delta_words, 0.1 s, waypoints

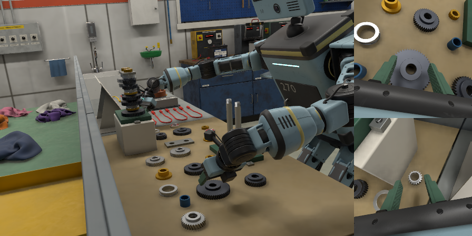R -234 406 1542, -41 71 -57, -81 -1 58, 45. L 72 430 867, -28 71 64, 91 -1 41, 64. Base. Camera 475, -2 26 97, 100 8 0

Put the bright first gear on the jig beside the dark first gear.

L down 12 near 1 tipaway 0 B500500500
